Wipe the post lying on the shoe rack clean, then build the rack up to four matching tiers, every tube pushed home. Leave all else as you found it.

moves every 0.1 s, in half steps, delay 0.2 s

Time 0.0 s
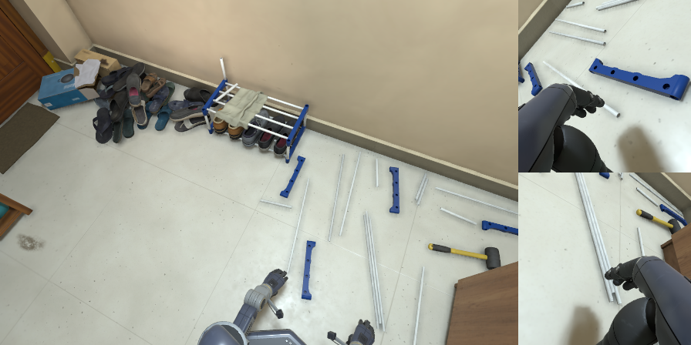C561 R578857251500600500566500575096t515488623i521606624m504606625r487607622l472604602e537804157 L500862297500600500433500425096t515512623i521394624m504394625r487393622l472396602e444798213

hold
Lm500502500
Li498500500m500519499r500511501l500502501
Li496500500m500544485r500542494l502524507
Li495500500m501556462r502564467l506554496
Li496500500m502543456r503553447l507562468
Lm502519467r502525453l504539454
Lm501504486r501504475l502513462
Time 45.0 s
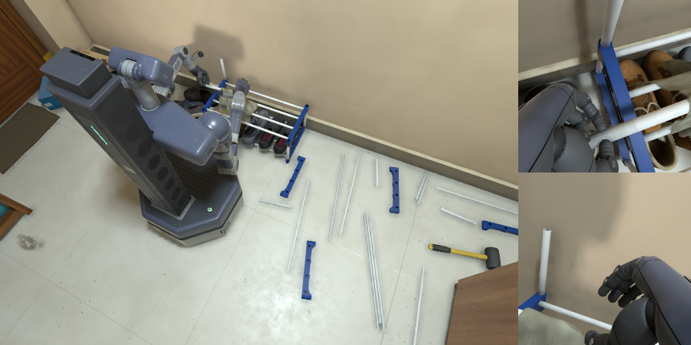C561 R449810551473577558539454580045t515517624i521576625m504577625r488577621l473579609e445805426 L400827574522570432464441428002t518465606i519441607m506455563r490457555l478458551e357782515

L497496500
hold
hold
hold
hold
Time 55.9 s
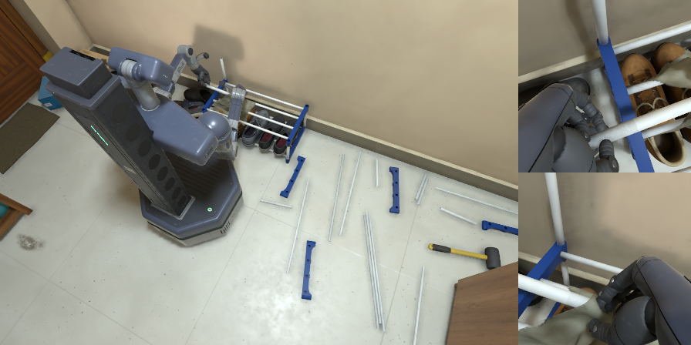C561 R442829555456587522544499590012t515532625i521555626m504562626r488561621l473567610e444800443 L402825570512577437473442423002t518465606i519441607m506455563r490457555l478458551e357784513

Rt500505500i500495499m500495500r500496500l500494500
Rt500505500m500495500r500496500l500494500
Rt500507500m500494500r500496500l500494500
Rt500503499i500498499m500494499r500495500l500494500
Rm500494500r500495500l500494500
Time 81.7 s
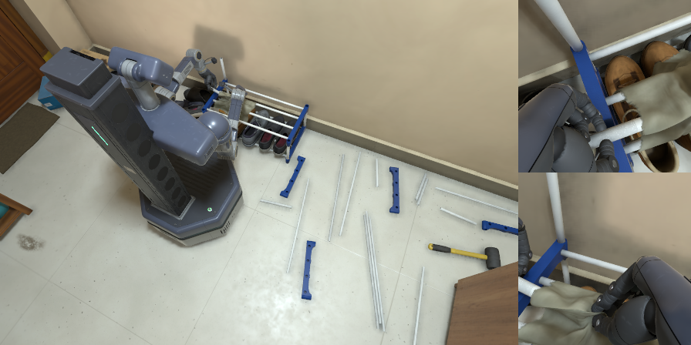C561 R441831555456587522544499590000t514537624i521550626m504553625r488552621l473550609e444800443 L411832568507577436470441425002t518465606i518441608m506455563r490457555l478458551e362783513

Rt501487500m500510500r501510500
Rt501491500i500508498r500506500l501506499
Rt500498500
Rt500501500
hold
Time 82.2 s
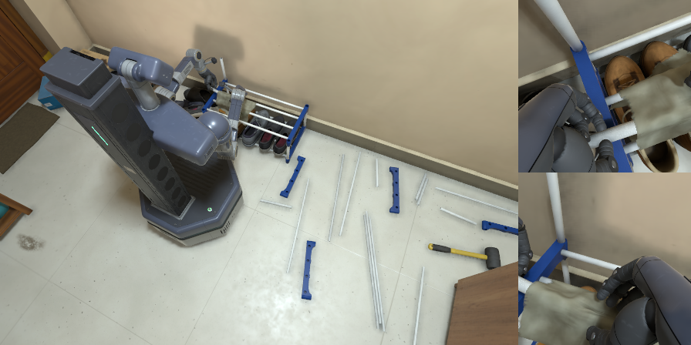C561 R441831555456587522544499590035t515521624i521571625m504570625r488570622l472572610e444800443 L411831568507577436469441425002t517465606i519441608m506455563r490457555l478458551e362783513

hold
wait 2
L502498499498498494500
L502496499494496489500
L499494498492494486500
L499494498494494485500
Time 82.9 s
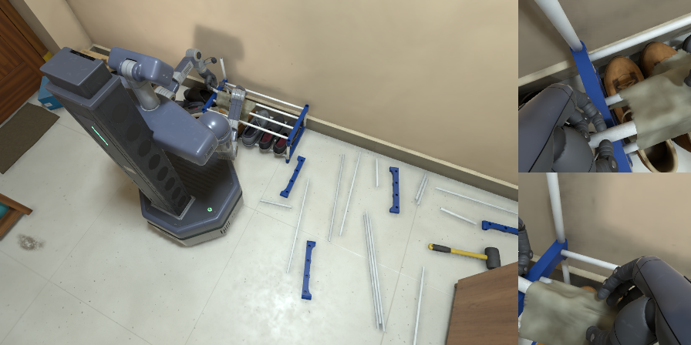C561 R441831555456587522544499590035t515522624i521571625m504571625r488572621l472574609e444800443 L411831568509576436469441426002t517465606i519441608m506455563r490457555l478458551e362783513

L499496498497496490500
hold
hold
hold
hold
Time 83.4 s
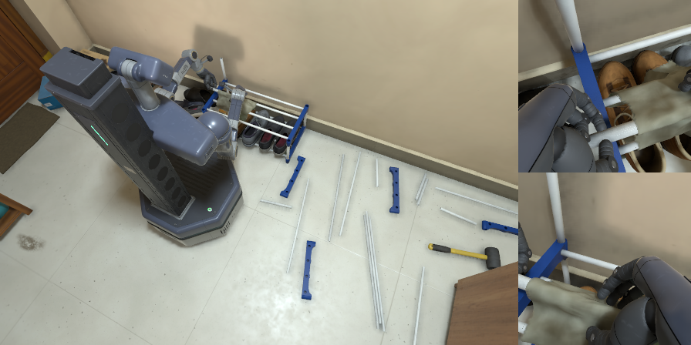C561 R441831555456587522544499590035t515522624i521571625m504571625r488572621l472574609e444800443 L411830568519572433466441427002t517465606i519441608m506455563r490457555l478458551e361784513

L502498499
L502500496
hold
hold
hold
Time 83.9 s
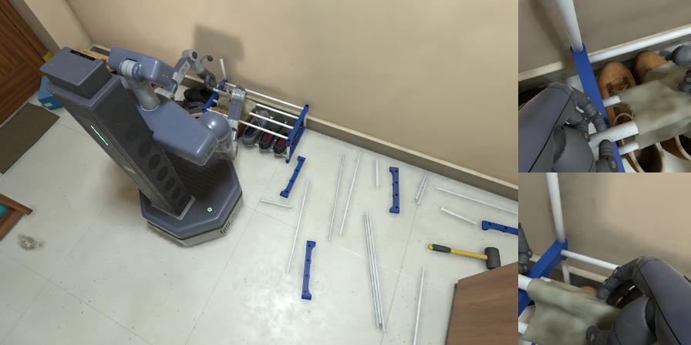C561 R441831555456587522544499590035t515522624i521571625m504571625r488572621l472574609e444800443 L412831568519572433466441427002t517465606i519441608m506455563r490457555l478458551e361784512

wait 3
L500498500
hold
R499498498
R496494498
R495492496t500505500i500496500m500495500r500495500l500495500
R496494498
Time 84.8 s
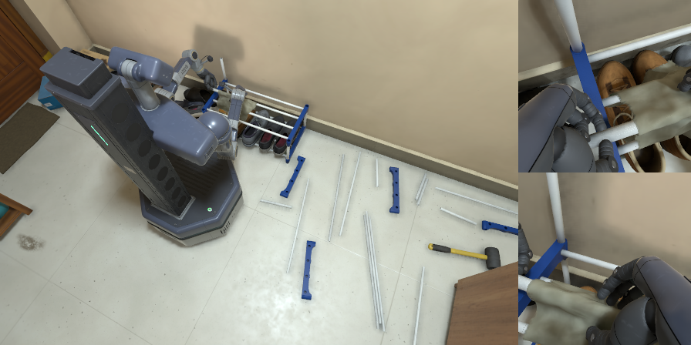C561 R441831555456587522544499590035t515522624i521571625m504571625r488572621l472574609e444800443 L412831568519572433466441427002t517465606i519441608m506455563r490457555l478458551e361784512

Rm500495500l500495500
R500498500t499504500i500496500m500495500r500495500l500495500
Rm500495500l500495500
Rt500503500i500496500m500495500r500495500l500495500
Rt500504500i500496500m500495500r500495500l500495500
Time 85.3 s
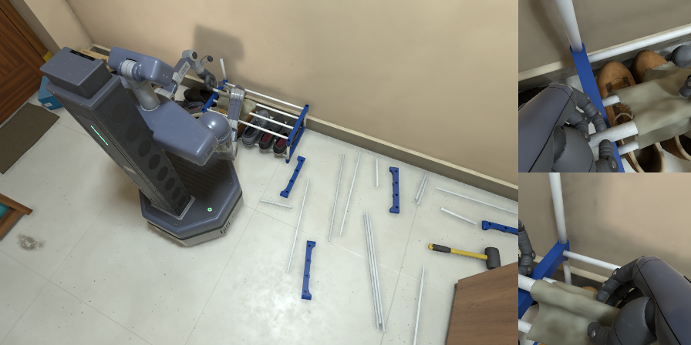C561 R441830555456587522544499590024t515527624i521567625m504565625r488566621l472568609e444800443 L412831568519572433466441427002t517465606i519441608m506455563r490457555l478458551e361784512

Rt500504500i500496500m500495500r500495500l500495500
Rt500504500i500496500m500495500r500495500l500495500
Rt500504500i500496500m500495500r500495500l500495500
Rt500504500i500496500m500495500r500495500l500495500
Rt500505500i500495500m500494500r500495500l500495500
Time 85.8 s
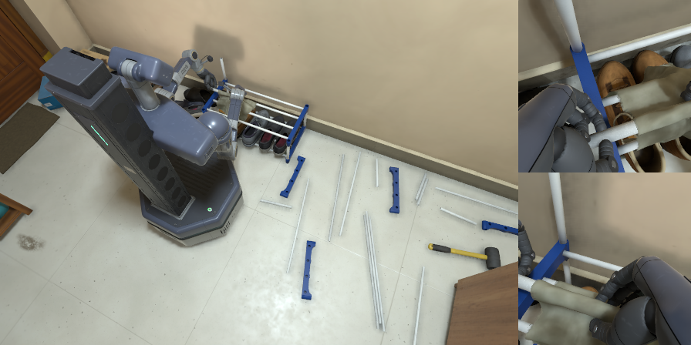C561 R441830555456587522544499590013t515532624i521561625m504558626r488559622l472560609e444800443 L412831568519572433466441427002t517465606i519441608m506455563r490457555l478458551e361784512

Rt500506500i500494500m500494500r500495500l500495500
Rt500507499i500493499m500494499r500495500l500495500
Rt500504499i500494499m500497499r500495500l500496500
Rt501511497i499492497m500497498r500496500l500497500
Rt501516495i499490497m500496498r500497500
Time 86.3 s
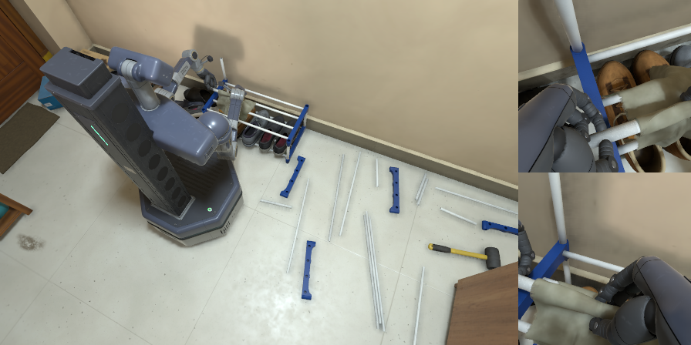C561 R441830555456587522544499590007t515533626i521559627m504550626r488551622l472552609e444800443 L412831568519572433466441427002t517465606i519441608m506455563r490457555l478458551e361784512

Rt501519494i499489496m500496498
hold
hold
Rt500510497i500491497m500498499
Rt500508498i500492498m500499500
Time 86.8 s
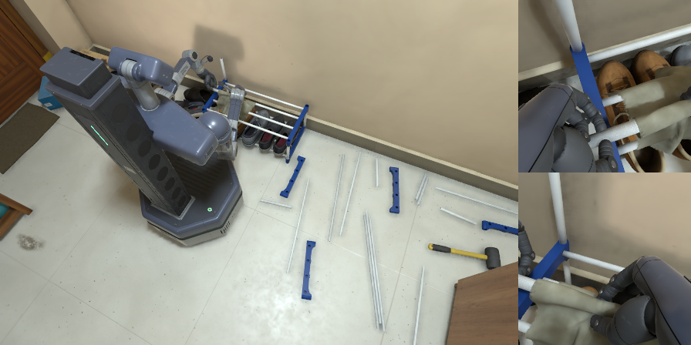C561 R441830555456587522544499590001t516537624i521559627m504548625r487547622l472549609e444800443 L412831568519572433466441427002t517465606i519441608m506455563r490457555l478458551e361784512

Rt500506499i500493498
hold
Rt500507498
Ri499492498
hold
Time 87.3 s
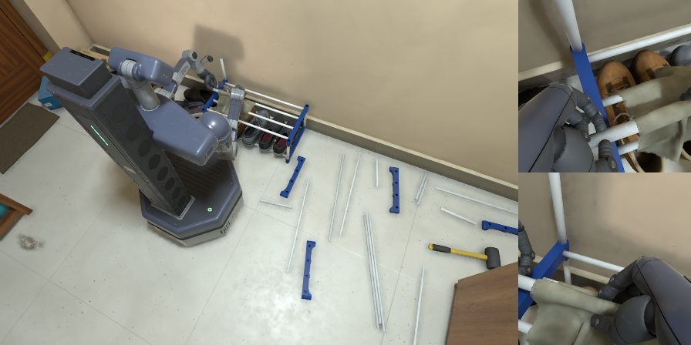C561 R441830555456587522544499590001t515537625i522559627m504548625r487547622l472549609e444800443 L412831568519572433466441427002t517465606i519441607m506455563r490457555l478458551e361784512

hold
Rt500508498
hold
L492498503
L485496506
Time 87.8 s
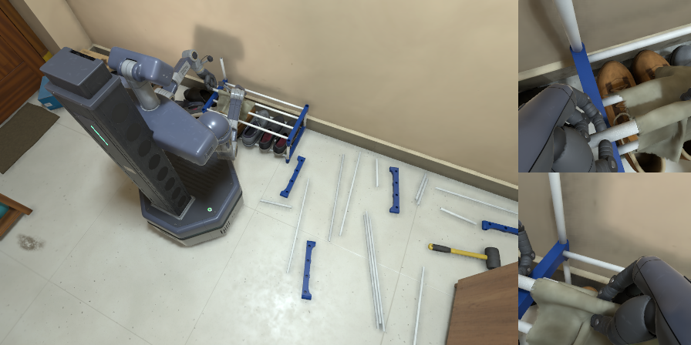C561 R441830555456587522544499590001t515537625i521558627m504548625r487547622l472549609e444800443 L412831568519572433466441427002t517465606i519441607m506455563r490457555l478458551e361784512

Rt500509497i499491497m501498499 L482496509e487492510
Rt500510497 L483498508
Rt500512496i499490497 L502498499
Rt499513496i500490497m500497499 L523498487
Rt500512496m500498499 L525498486
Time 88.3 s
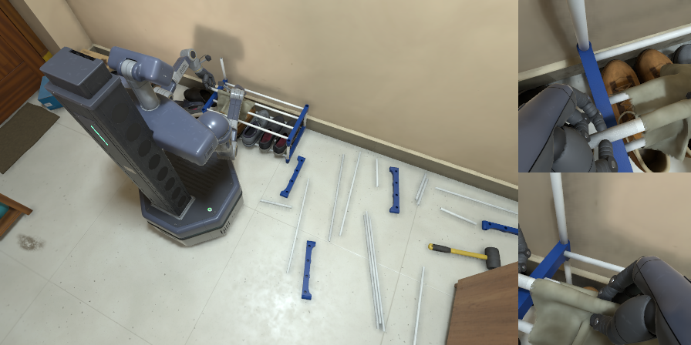C561 R440830555456587522544499590000t517537625i521558627m504547625r487547622l472549609e444799443 L409831569519572433466441427002t517465606i519441608m506455563r490457555l478458551e359783513

hold
Rt500514495i499489496m500497498 L491500504
Rt500513496i499490497 L471498515
Rt500511497m500498499 L472496513
Rt499512496 L485498506
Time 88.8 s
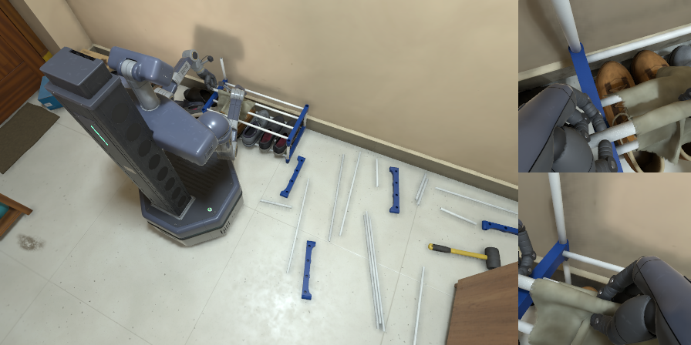C561 R441830555456587522544499590000t516538625i522558627m504547625r487547622l472549609e444800443 L412831568519572433466441427002t516465606i519441607m506455563r490457555l478458551e360784513

Rt499511497 L511498494
Rt499510497i499491497 L531498484
L526500485
Rt500512496i499490497m500498499 Lt503482490
Rt500513496 L488498504
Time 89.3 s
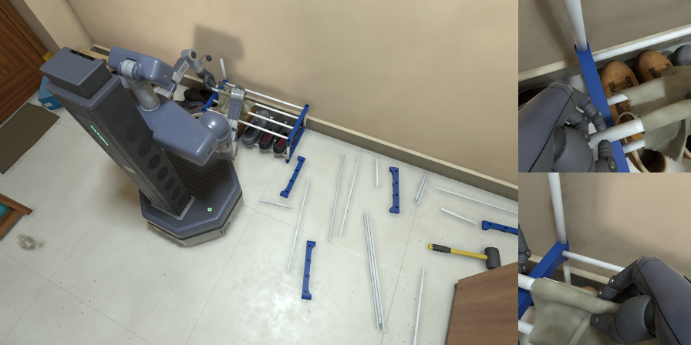C561 R441830555456587522544499590000t516538625i522558627m504547625r487547622l472549609e444800443 L411831568519572433466441427002t516465606i519441607m506455563r490457555l478458551e360784513

Rt500511496 L470496513
Rt500512496 L472496513
Rt500513496i498489496m501497499
Rt500514495i498488496 L512498493
Rt500513496i499489496 L531500484
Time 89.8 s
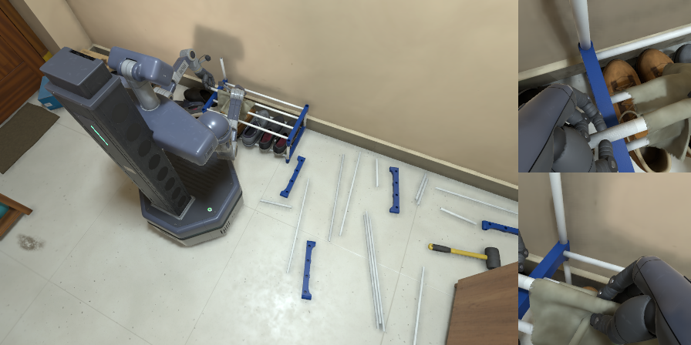C561 R440830555456587522544499590000t516538625i522558627m504547625r487547622l472549609e444800443 L408831569519572433466441427002t517465606i519441607m506455563r490457555l478458551e359784513

Rt500514495 L528500487
Rt500513496 L511498494
Rt500514495 L488496504
Rt499513496i499490497 L468498514
L472498513
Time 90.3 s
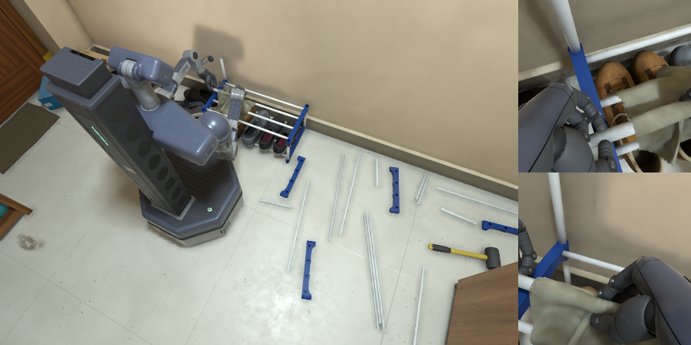C561 R441830555456587522544499590000t517538625i522557626m505547625r487547622l472549609e444800443 L413831568519572433466441427002t516465606i519441608m506455563r490457555l478458551e360784513

Rt499514495
Rt500515495i498489496 L512498493
Rt499513495 L531498484
Ri499489496 L528498484
Rt499512496i500490497 L511498494
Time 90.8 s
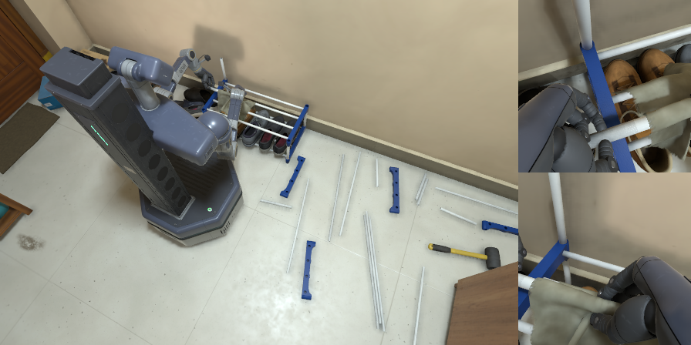C561 R441830555456587522544499590000t517538625i522558627m505547625r487547622l472549609e444800443 L409831569519572433466441427002t517465606i519441608m506455563r490457555l478458551e359784513

Rt499513496 L488498507
Rt499512496 L469498516
Rt499513496 L471498512
Rt499514495i499489496
Rt499515495 L511498494
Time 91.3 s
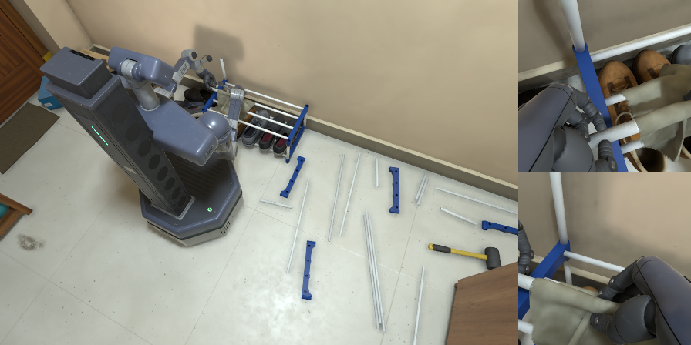C561 R440830555456587522544499590000t517538625i522557627m505547625r487547622l472549609e444800443 L410831569519572433466441427002t516465606i519441608m506455563r490457555l478458551e359784513

L531498484
Rt499513496i499490497 L528498487t504482490
Rt499514495 L511498494
Rt499512496i499490497 L488498504
Rt499513495 L470498513
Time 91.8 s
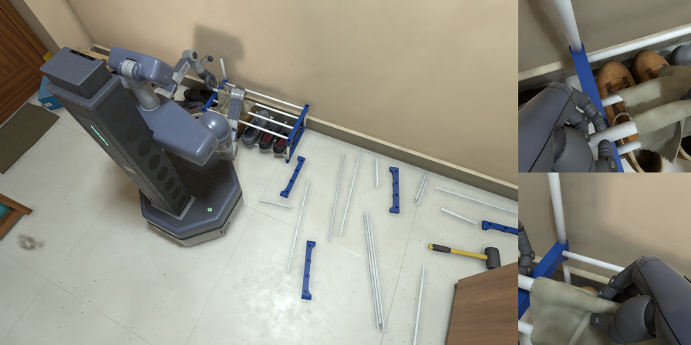C561 R441830555456587523544499590000t517539625i522557626m505547625r487547622l472549609e444800443 L412831568519572433466441427002t517465606i519441608m506455563r490457555l478458551e360784512

Rt499514495i499489496 L471498515
hold
L508498497
L526498488
L525498486
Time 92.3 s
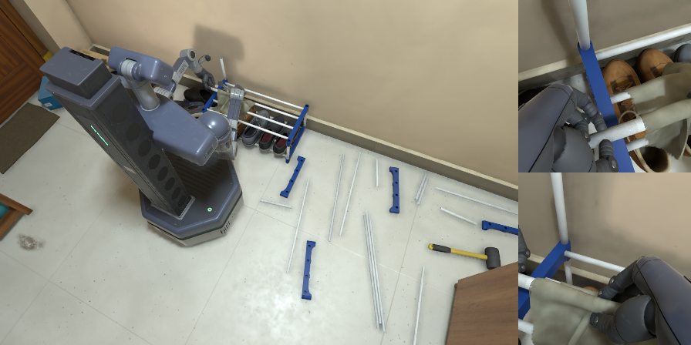C561 R440830555456587522544499590000t517539624i521557627m505547625r487547622l472549609e444799443 L409831569519572433466441427002t517465606i519441608m506455563r490457555l478458551e359784513

hold
L491498504
L471498515
L471496515
L485498506
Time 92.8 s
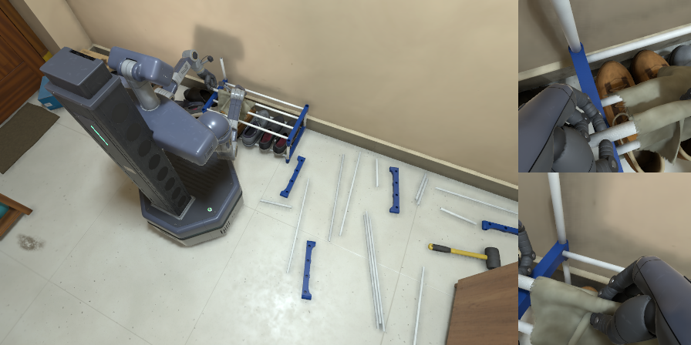C561 R441830555456587522544499590000t517539624i521557626m505547625r487547622l472549609e444800443 L412831568519572433466441427002t517465606i519441608m506455563r490457555l478458551e360784513

L506498495
L525498486
Rt499513496i499490497 L526498488
hold
Rt499514495i499489496 L488498504
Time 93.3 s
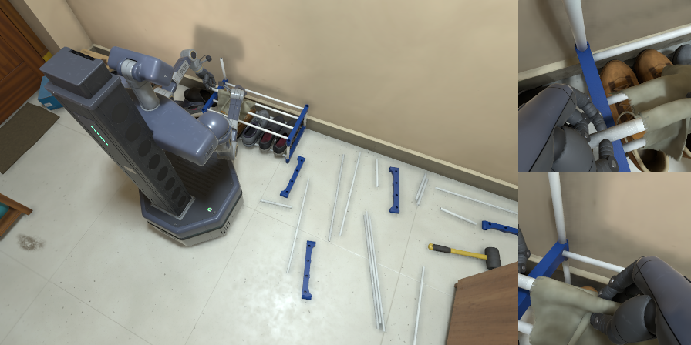C561 R441830555456587522544499590000t517539624i521557626m505547625r487547622l472549609e444800443 L411831568519572433466441427002t517465606i519441608m506455563r490457555l478458551e360784513

Rt499513495i499490496 L470498513
Rt499511497i499491497 L471498515
Rt499512496i499490497
Rt499513496i500489497
Rt499514495
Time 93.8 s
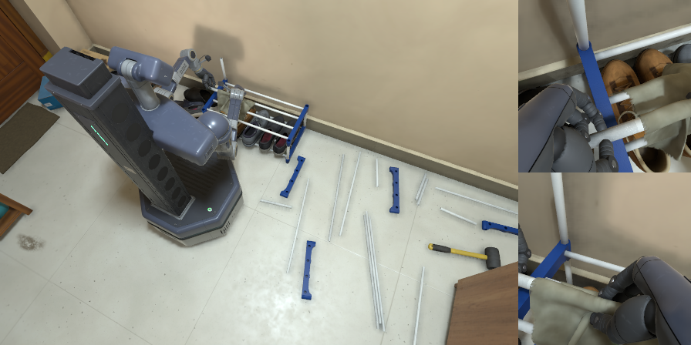C561 R440830555456587522543499590000t517539624i521557626m505547625r487547622l472549609e444799443 L409831569519572433466441427002t518465606i519441608m506455563r490457555l478458551e359784513

Rt499512495i500490496
Rt499511496
Rt499512496
Ri499491497
Rt499510497i499492498m500497499
Rt498509498m500498499 L500496500
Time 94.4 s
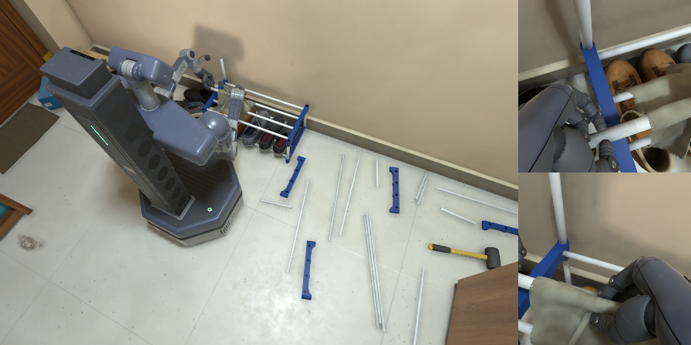C561 R441830555456587522544499590000t517539624i522556626m505547625r487547622l472549609e444800443 L408831570519572433466441427002t517465606i519441608m506455563r490457555l478458551e359783513

Rt498508498i499492498
Rt498507498i499493498 L500498500
Rt499509497i499492497
hold
Rt499508498
Ri500493498
hold
